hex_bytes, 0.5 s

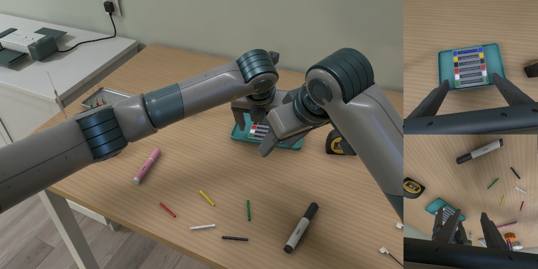R 110 513 563, -22 86 46, -91 -1 -42, 50. L 113 623 750, 14 90 40, 95 0 -33, 108. Camera 672, -5 64 76, 100 8 0

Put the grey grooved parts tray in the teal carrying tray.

8008008008008008009B274D70F527800800800272
